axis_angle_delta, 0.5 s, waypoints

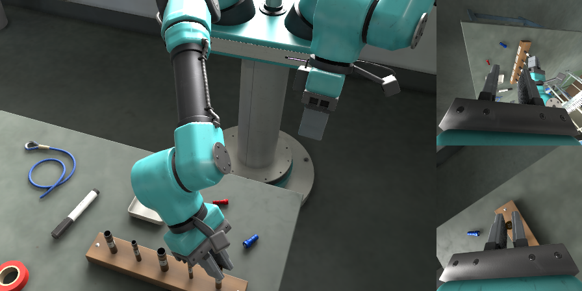R 871 89 110, 27 56 -78, 91 -43 0, 13. L 656 192 276, 41 -4 -91, 91 -6 41, 34. Camera 1173 179 788, -63 -19 -75, -29 96 0

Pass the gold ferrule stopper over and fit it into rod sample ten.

right position: -0.1 0.0 0.1; gripper: 3.6
left position: 0.0 0.0 0.0
